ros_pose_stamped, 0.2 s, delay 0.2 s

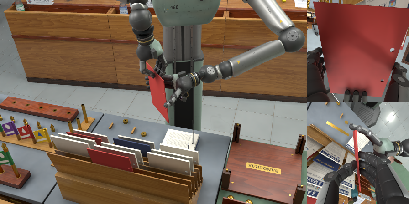R 466 -161 433, -6 15 -99, -41 90 16, 0, tips 0 -8 143, 23 7 146, 0 7 146, -23 7 146. L 465 -161 338, 37 -93 -6, 93 37 2, 126, tips 0 87 138, 23 -83 141, 0 -84 141, -23 -83 141. Base. Camera 1560 -166 1165, -78 -1 -62, 4 100 -6
right_pose: {position: {x: 0.4663, y: -0.1613, z: 0.4326}, orientation: {x: 0.210, y: -0.974, z: -0.080, w: 0.014}}
right_gripper: {position: 0.0000}
right_thumb: {thumb_x: 0.0000, thumb_y: -0.0085, thumb_z: 0.1434}
right_index: {index_x: 0.0230, index_y: 0.0072, index_z: 0.1461}
right_middle: {middle_x: 0.0000, middle_y: 0.0067, middle_z: 0.1464}
right_ring: {ring_x: -0.0230, ring_y: 0.0066, ring_z: 0.1460}
left_pose: {position: {x: 0.4652, y: -0.1606, z: 0.3381}, orientation: {x: 0.415, y: 0.600, z: -0.380, w: 0.569}}
left_gripper: {position: 0.1261}
left_thumb: {thumb_x: 0.0000, thumb_y: 0.0871, thumb_z: 0.1378}
left_index: {index_x: 0.0230, index_y: -0.0834, index_z: 0.1409}
left_middle: {middle_x: 0.0000, middle_y: -0.0837, middle_z: 0.1408}
left_ring: {ring_x: -0.0230, ring_y: -0.0835, ring_z: 0.1411}
base: {forward: 0.0000, left: 0.0000, turn_left: 0.000}

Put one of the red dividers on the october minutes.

right_pose: {position: {x: 0.4661, y: -0.1606, z: 0.4330}, orientation: {x: 0.210, y: -0.974, z: -0.079, w: 0.014}}
right_gripper: {position: 0.0003}
right_thumb: {thumb_x: 0.0000, thumb_y: 0.0015, thumb_z: 0.1394}
right_index: {index_x: 0.0230, index_y: -0.0028, index_z: 0.1411}
right_middle: {middle_x: 0.0000, middle_y: -0.0063, middle_z: 0.1404}
right_ring: {ring_x: -0.0230, ring_y: -0.0017, ring_z: 0.1421}
left_pose: {position: {x: 0.4649, y: -0.1599, z: 0.3383}, orientation: {x: 0.415, y: 0.600, z: -0.380, w: 0.569}}
left_thumb: {thumb_x: 0.0000, thumb_y: 0.0748, thumb_z: 0.1440}
left_index: {index_x: 0.0230, index_y: -0.0776, index_z: 0.1445}
left_middle: {middle_x: 0.0000, middle_y: -0.0756, middle_z: 0.1448}
left_ring: {ring_x: -0.0230, ring_y: -0.0755, ring_z: 0.1449}
base: {forward: -0.0001, left: 0.0001, turn_left: 0.000}
